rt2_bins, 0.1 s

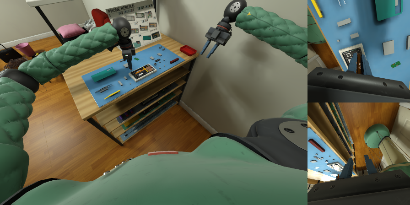R 614 -455 157, -20 46 -86, -91 -41 0, 34. L 712 -9 84, 0 0 -100, 100 -10 0, 12. Base. Camera 130 -21 506, 54 -13 -83, -24 -97 0

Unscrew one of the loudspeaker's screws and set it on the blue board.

0 128 128 128 128 128 128 175 128 127 133 128 128 127 254 128 128 128
